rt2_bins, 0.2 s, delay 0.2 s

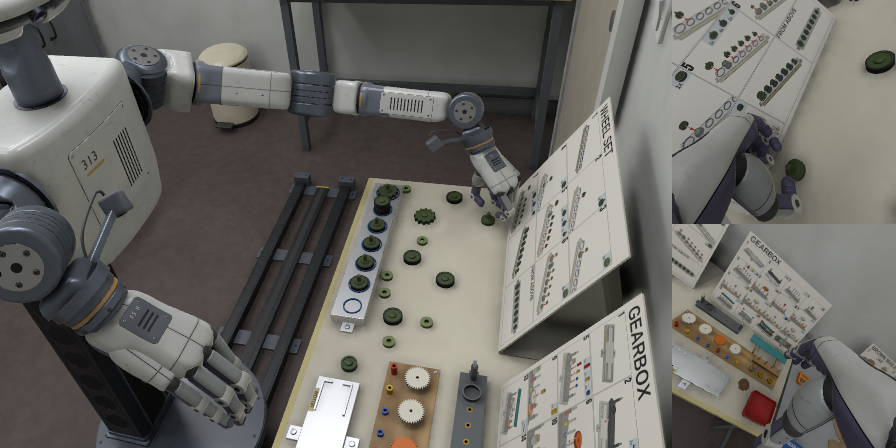R 461 -362 336, 0 0 -100, 100 0 0, 96, tips 15 -12 123, 21 106 124, 4 106 125, -13 107 122, -28 104 102. L 735 319 26, -1 -1 -100, -76 64 0, 21, tips 17 -22 106, 17 -72 107, 6 -43 74, -10 -41 66, -21 -39 60. Base. Camera 747 -654 872, -26 70 -67, 96 26 -9

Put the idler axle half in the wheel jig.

0 128 128 128 128 128 128 0 128 128 128 128 128 128 128 128 128 128 128 128 128 128 128 128 128 126 128 128 128 200 128 128 128 128 128 128 128 128 128 128 128 128 128 128 128 128 128 128
